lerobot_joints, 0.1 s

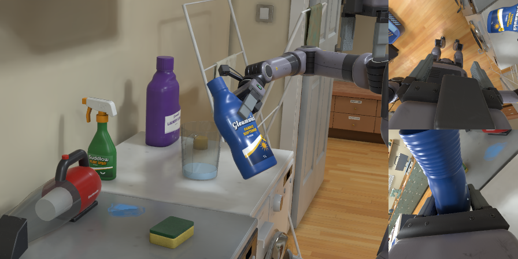R joints 70 86 -73 116 -71 26 17, 494 -299 214, 69 58 -43, 28 -76 -59, 67. L joints 151 -2 -112 67 -26 99 -118, 341 -24 430, 0 0 -100, 0 -100 0, 94. Torso joints 390. Camera 1307 1073 610, -44 -86 -26, -89 45 4
{"right_j1.pos": 70.5, "right_j2.pos": 85.8, "right_j3.pos": -72.9, "right_j4.pos": 116.1, "right_j5.pos": -71.1, "right_j6.pos": 25.7, "right_j7.pos": 16.9, "right_grip.pos": 72, "left_j1.pos": 151.3, "left_j2.pos": -2.4, "left_j3.pos": -111.6, "left_j4.pos": 66.6, "left_j5.pos": -25.9, "left_j6.pos": 98.9, "left_j7.pos": -118.3, "left_grip.pos": 100, "t1.pos": 389.9}

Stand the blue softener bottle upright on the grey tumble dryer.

{"right_j1.pos": 78.0, "right_j2.pos": 80.1, "right_j3.pos": -78.9, "right_j4.pos": 117.7, "right_j5.pos": -98.6, "right_j6.pos": 27.7, "right_j7.pos": 39.7, "right_grip.pos": 61, "left_j1.pos": 151.4, "left_j2.pos": -2.3, "left_j3.pos": -111.6, "left_j4.pos": 66.6, "left_j5.pos": -25.9, "left_j6.pos": 99.0, "left_j7.pos": -118.3, "left_grip.pos": 100, "t1.pos": 389.3}
